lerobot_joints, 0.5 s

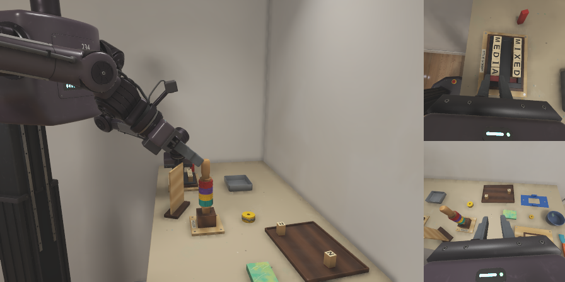R joints 95 65 -106 131 -34 -26 -73, 496 -104 289, 61 42 -67, 57 -82 0, 27. L joints -29 29 -3 119 2 -104 -56, 268 376 58, -19 45 -87, 92 38 -1, 19. Torso joints 825. Base. Camera 689 -700 475, -24 94 -23, 97 25 0
{"right_j1.pos": 95.5, "right_j2.pos": 65.2, "right_j3.pos": -106.4, "right_j4.pos": 130.5, "right_j5.pos": -34.0, "right_j6.pos": -25.9, "right_j7.pos": -73.5, "right_grip.pos": 24, "left_j1.pos": -29.2, "left_j2.pos": 29.3, "left_j3.pos": -3.2, "left_j4.pos": 118.7, "left_j5.pos": 2.2, "left_j6.pos": -103.7, "left_j7.pos": -55.5, "left_grip.pos": 17, "t1.pos": 825.3, "forward.pos": 0.0, "left.pos": 0.0, "turn_left.pos": 0.0}

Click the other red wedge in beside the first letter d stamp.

{"right_j1.pos": 95.4, "right_j2.pos": 65.2, "right_j3.pos": -106.4, "right_j4.pos": 130.5, "right_j5.pos": -33.9, "right_j6.pos": -25.9, "right_j7.pos": -73.5, "right_grip.pos": 24, "left_j1.pos": -29.5, "left_j2.pos": 28.8, "left_j3.pos": -2.5, "left_j4.pos": 119.3, "left_j5.pos": 2.2, "left_j6.pos": -104.0, "left_j7.pos": -56.3, "left_grip.pos": 31, "t1.pos": 825.3, "forward.pos": 0.1, "left.pos": 0.0, "turn_left.pos": 0.0}
